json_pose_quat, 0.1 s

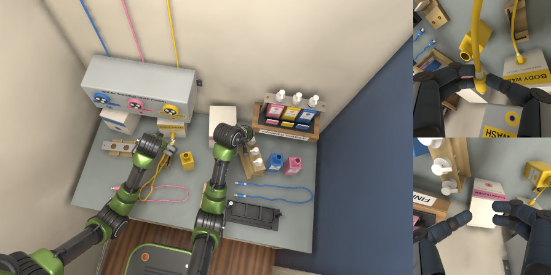R 703 -279 1080, 21 11 -97, -48 88 0, 28, tips 0 -23 129, 12 22 131, -12 22 131. L 638 -6 1015, 19 -39 -90, 52 82 -25, 9, tips 0 12 125, 12 -13 129, -12 -15 130. Base. Camera 251 -248 2173, 37 8 -93, 19 -98 -1
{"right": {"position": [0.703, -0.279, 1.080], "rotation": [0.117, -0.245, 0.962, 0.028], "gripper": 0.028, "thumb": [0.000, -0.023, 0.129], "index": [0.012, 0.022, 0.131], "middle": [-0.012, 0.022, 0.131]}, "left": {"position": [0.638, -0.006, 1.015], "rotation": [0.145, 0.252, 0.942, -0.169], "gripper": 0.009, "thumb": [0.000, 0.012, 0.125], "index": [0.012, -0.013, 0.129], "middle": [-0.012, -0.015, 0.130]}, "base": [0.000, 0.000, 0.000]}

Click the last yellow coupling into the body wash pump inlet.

{"left": {"position": [0.678, 0.006, 1.021], "rotation": [0.155, 0.126, 0.965, -0.168], "gripper": 0.000, "thumb": [0.000, -0.002, 0.117], "index": [0.012, -0.001, 0.123], "middle": [-0.012, 0.001, 0.122]}}
